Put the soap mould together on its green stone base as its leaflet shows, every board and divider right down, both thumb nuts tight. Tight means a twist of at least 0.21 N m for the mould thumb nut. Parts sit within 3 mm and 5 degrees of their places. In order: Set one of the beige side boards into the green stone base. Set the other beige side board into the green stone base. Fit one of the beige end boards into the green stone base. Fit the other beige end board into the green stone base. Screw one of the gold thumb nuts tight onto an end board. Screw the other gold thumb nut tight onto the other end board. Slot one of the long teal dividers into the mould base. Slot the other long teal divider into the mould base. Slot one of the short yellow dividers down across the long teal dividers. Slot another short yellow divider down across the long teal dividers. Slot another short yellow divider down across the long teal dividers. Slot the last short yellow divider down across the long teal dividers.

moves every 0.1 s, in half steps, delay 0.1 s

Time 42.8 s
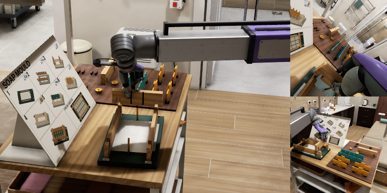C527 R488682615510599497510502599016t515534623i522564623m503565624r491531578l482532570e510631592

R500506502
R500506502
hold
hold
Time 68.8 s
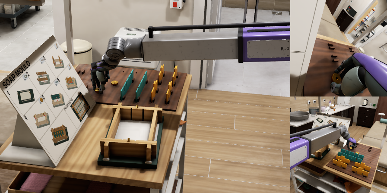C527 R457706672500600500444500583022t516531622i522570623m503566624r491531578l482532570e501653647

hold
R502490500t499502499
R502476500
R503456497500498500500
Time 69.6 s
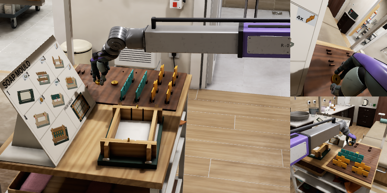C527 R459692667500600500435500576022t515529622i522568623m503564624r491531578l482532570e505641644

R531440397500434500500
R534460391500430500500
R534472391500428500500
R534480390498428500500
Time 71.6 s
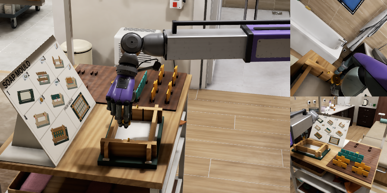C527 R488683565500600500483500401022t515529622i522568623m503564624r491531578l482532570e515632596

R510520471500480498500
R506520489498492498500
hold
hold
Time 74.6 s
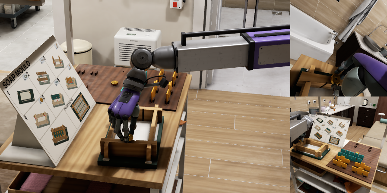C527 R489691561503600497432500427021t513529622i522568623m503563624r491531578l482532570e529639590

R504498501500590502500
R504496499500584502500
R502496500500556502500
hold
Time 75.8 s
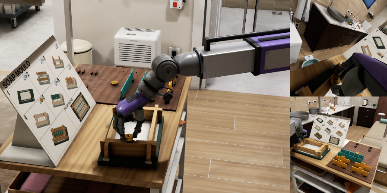C527 R489690561499600496404498473023t513528623i522568624m503563624r491531578l482532570e540639580

R491500496504500499500t500499500i500502500m500502500
R489500496506500499500i500502500
R487500488t502498499i500505500m500505500
R489500478t503496499i500506500m501510500
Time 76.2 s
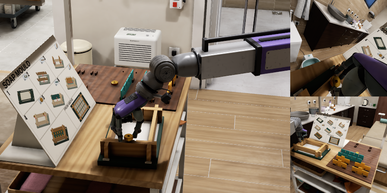C527 R488691560500600500404500473031t511522623i522570624m503565624r491531578l482532570e537639578

R485500470t505496498i501506499m502511499
R476500472t506499498m503507499
R466498485500500502500t506503499i501501500
R461498500i501500500
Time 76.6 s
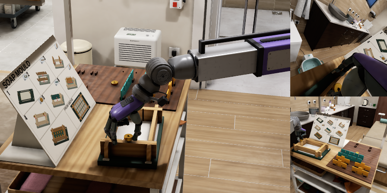C527 R485691555501600500404501473048t517513622i523577623m505576623r491531578l482532570e533639573

R467498517t500505499
R476498532t496505499
R492498541
R509498543t492499501
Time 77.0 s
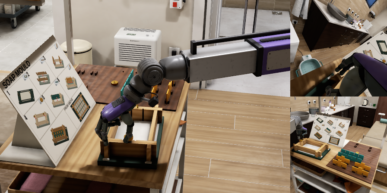C527 R479691557500600500404500473039t525522620i524576623m506576623r491531578l482532570e529639576

R526500535t489494502
R538502523t488489503
R544502505t491484503
R540502487t496483503
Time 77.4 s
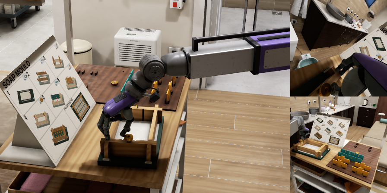C527 R484691563500600500404500473039t510523621i524576623m506576623r491531578l482532570e534639580

R527500474t500487501
R509498467t504498501
R491498469t505505500
R478498474t505507500
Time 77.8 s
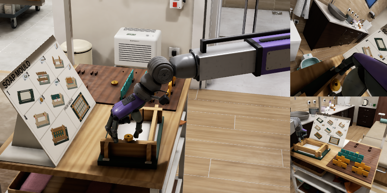C527 R487691558500600500404500473049t511512622i524576623m506576623r491531578l482532570e536639575

R469498488t503507499
R462498502t502510499
R465498518t499511499
R474498532t497509499
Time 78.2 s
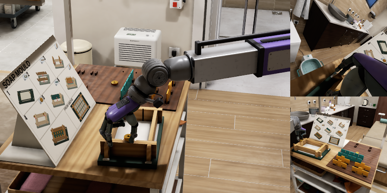C527 R480691555500600500404500473044t521517622i524576623m506576623r491531578l482532570e530639574

R492498541t493508499
R511498541t492502499
R528500533t492497500
R538500523t494493501
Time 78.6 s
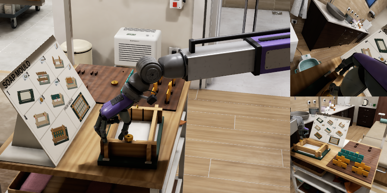C527 R479691561500600500404500473032t516530620i524576623m506576623r491531578l482532570e531639579

R540500506t496489502
R539500490t500487502
R527498474t503489502
R513498466t506492501
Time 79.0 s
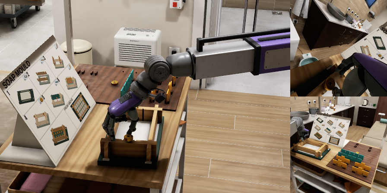C527 R486691561500600500404500473044t509517622i524576623m506576623r491531578l482532570e537640578

R493498467t506497501
R478498472t505501500
R466498487t504503500
R464498504t502505499
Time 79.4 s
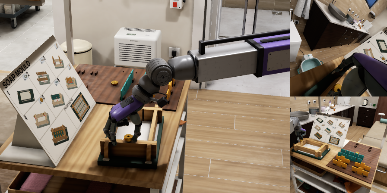C527 R484691555500600500404500473050t517512623i524576623m506576623r491531578l482532570e533640573

R467498519t499507499
R476498532t496508499
R492498541t493508499
R509498543
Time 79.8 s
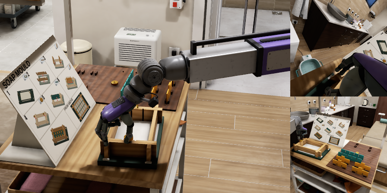C527 R479691558500600500404500473037t523524621i524576623m506576623r491531578l482532570e529639576

R526500535t489498501
R538502525t490492502
R542502505t493488502
R541500489t497486502
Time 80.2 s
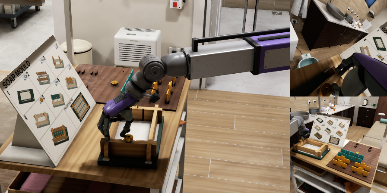C527 R483691563500600500404500473037t510524621i524576623m506576623r491531578l482532570e534640580

R527498474t501490501
R512498469t504494501
R491498469t505500500
R478498474t505503500
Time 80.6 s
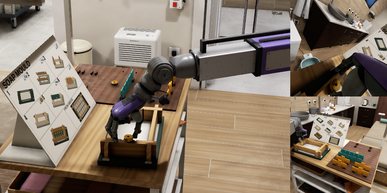C527 R487691558500600500404500473048t511514622i524576623m506576623r491531578l482532570e536640575

R466498487t504505500
R462498502t502507499
R465498518t499509499
R474498532t496510499
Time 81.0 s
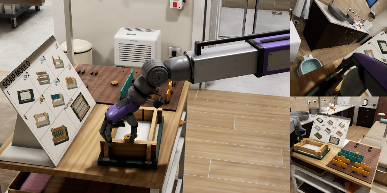C527 R481691555500600500404500473047t520514623i524576623m506576623r491531578l482532570e530640574

R490498541t492509499
R509498543
R526500535t490498500
R538500523t492493501
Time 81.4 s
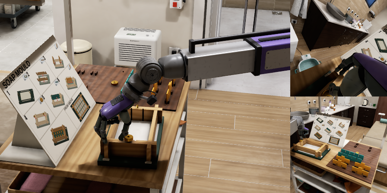C527 R479691561500600500404500473032t517529620i524576623m506576623r491531578l482532570e530640579

R542500505t495490501
R539500490t499488502
R526498476t502491501
R509498467t505494501
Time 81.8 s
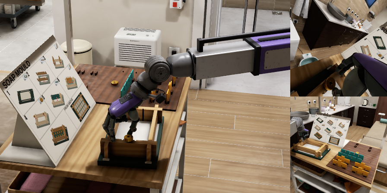C527 R487691561500600500404500473044t509517622i524576623m506576623r491531578l482532570e537640578

R493498469t505498500
R478498472t505501500
R466498487t505504500
R459498501t503506499
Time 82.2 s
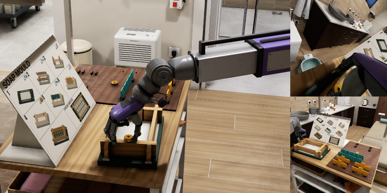C527 R485691555500600500404500473049t515512623i524576623m506576623r491531578l482532570e534640573

R465498520t500508499
R474498532t497507499
R490498541t493507499
R509498543
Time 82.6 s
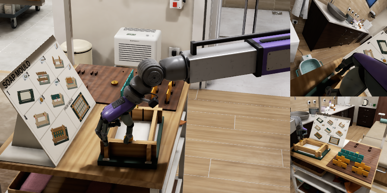C527 R478691558500600500404500473037t523524621i524576623m506576623r491531578l482532570e529640576

R518500535t489497501
R515500523t491492502
Rt494489502
Rt498492501
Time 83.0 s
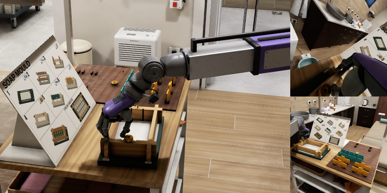C527 R480692563500600500404500473040t511521622i524576623m506576623r491531578l482532570e531640580

R502498502t502497500
Rt504500500
hold
Rt504501500
R502498500
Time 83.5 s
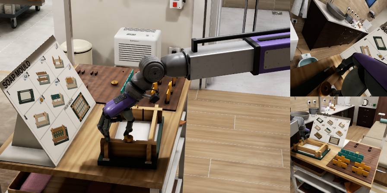C527 R481692563500600500404500473043t513519622i524576623m506576623r491531578l482532570e531640580

Rt504501500
Rt504501500
Rt505501500
hold
R506498499t506501500
R518498500
R531500500
R537500490t506500501
R534498478t507498501
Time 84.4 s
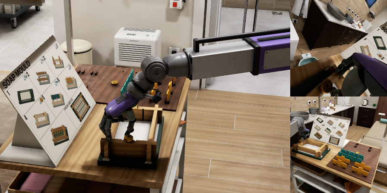C527 R484692563500600500404500473041t512521622i524576623m506576623r491531578l482532570e535640580

R520498467t508499501
R502498463t508502500
R483498469
R471498478
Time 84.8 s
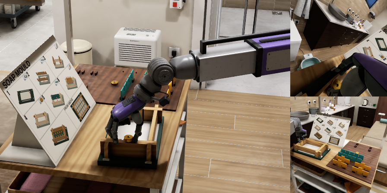C527 R486692556500600500404500473043t520518622i524576623m506576623r491531578l482532570e536640574

R464498495t496501500
R465498509t495500500
R475498526t494500500
R486498538t492501499
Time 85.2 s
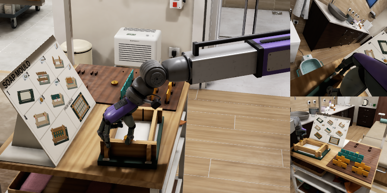C527 R479692556500600500404500473041t522520622i524576623m506576623r491531578l482532570e529640574

R503500542t489499499
R519500539t488494500
R535500529t490490501
R542500514t495488502
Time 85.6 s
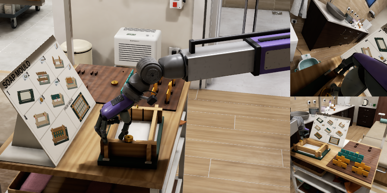C527 R480692562500600500404500473036t512526620i524576623m506576623r491531578l482532570e531640580

R542498495t499492501
R533498481t503498501
R516498470t505502500
R503498469t505503500
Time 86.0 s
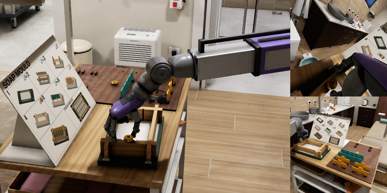C527 R487692560500600500404500473045t511516622i524576623m506576623r491531578l482532570e537640578

R506498478t503503500
R517498492500494500500t503505500
R518498506500462500500t502505499
R510498510500426500500t501502500
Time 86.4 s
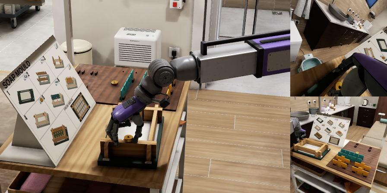C527 R488692557500600501405500470042t515519622i524576623m506576623r491531578l482532570e538640577

R503498512500402500500
R501498512498396500500t500499500
R503498512498394498500t499499500
R502498510498394498500
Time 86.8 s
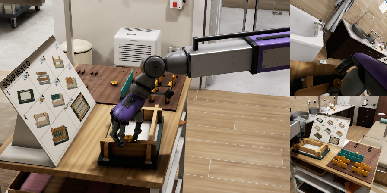C527 R489692558500600501439500421042t516519622i524576623m506576623r491531578l482532570e526640588

R502498510500394498500
R502498510500394500500
R502498510500392498500
R502496508498398498500
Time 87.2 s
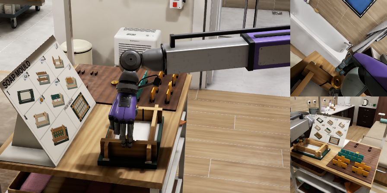C527 R490692560499600501503501400042t515519622i524576623m506576623r491531578l482532570e508640591

R500496508500432498500
R501496504500468498500
hold
hold
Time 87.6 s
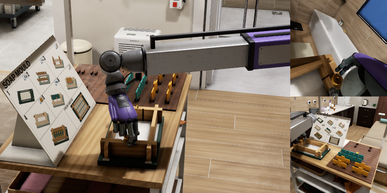C527 R490692561500600500541500409042t515519622i524576623m506576623r491531578l482532570e500640588

hold
Rt500503500i500497500m500496500
R500498502t500507500i500494500m500493500
Rt500510500i500491500m500490500
Rt500511500i500489500m500489500
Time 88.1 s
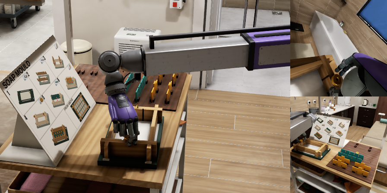C527 R490692561500600500541500409033t515524622i524572623m506571623r491531578l482532570e500641588

Rt500504500i500495500m500495500
Rt500498500i500495500m500496500
Rt501507497m500496498r500500499
Rt502520493i499490498m500491496r500499496l501500497
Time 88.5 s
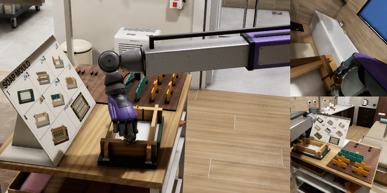C527 R489692561500600500541500409023t515527622i524565623m506564623r491531578l482532570e500641588

Rt504530488i498485496m499486494l502499496
Rt504530487i497485495r500499496
Ri497485496m499485494r500499496l502500496
R502496500t503528488m500486494r500499496l501499496
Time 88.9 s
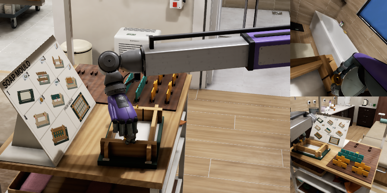C527 R489692561500600500541500409018t515530622i524563623m505563623r491530575l483531566e500641588

Rt503526489i498486496r500499496l501499496
Rt503525490i498487497m501488495r500499496l501499496
Rt502522491i498489497m500489495r500499496
Rt502520492i498490497m500490496r500499496l500500498
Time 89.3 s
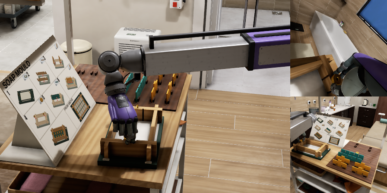C527 R489692561500600500541500409019t515529622i524563623m506563623r492529570l484530560e500641588

Rt501518494i498491498m500491497r500499496l500501498
R502498502500520500500t501516495i498493498m500493497r500500496
R500498502500554500500t501518494i498492498m500492497r500500496l500501498
R501498504500584500500t501517494
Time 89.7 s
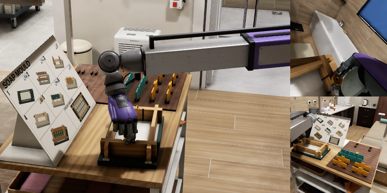C527 R489692561500600501528500404020t515529622i524564623m506563623r492528566l483531557e503641590

R501498504498596502500t502519493i499491498r500500497
R500498502498580502500t502521493i499490498m500490496
R502498502498546502500t502522492r500501498
Ri498489497m500489495
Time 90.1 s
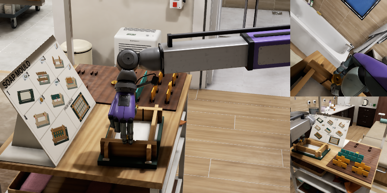C527 R489692561500600500480500402019t515529622i525563623m506563623r492528564l483531556e517641592

Rt503521493i498491498
Rt503519494m499490496
R500498502500506500500
R500498502500536500500
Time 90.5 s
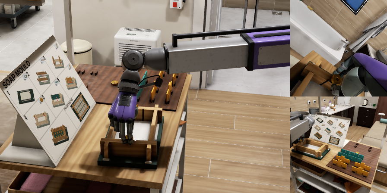C527 R489692561500600500477500403019t514529622i525563623m506563623r492529564l483531556e517641592

R500498502500570500500t504518494i498492498m500492497
R503498503500592500500t504517494i498493498
R501498504500592502500
R500498502500562502500t504519494i498492498m499490496
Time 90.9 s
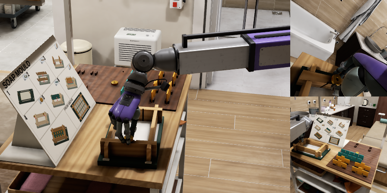C527 R490692561501600500438500422020t513529622i524563623m507565623r492529564l483531556e530640588

R498500502500530502500t507522493i498491498m498486495
R499500504t509524491i498491498m498485494
Ri498490497m499488495
Rt506522492m499489496
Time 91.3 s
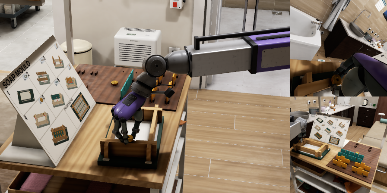C527 R489692561499600500423499436020t514529622i524563623m506563623r492529564l483531556e533641587

R501498504500512500500
R501498504500532500500
R501500504500550500500
R500500502500556500500
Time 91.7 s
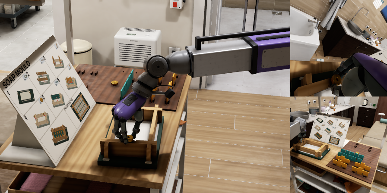C527 R489692561499600500416500446020t514529622i525563623m506564623r492529564l483531556e536641584

R501498504500548500500
Rt509522492
hold
R500498502500502500500
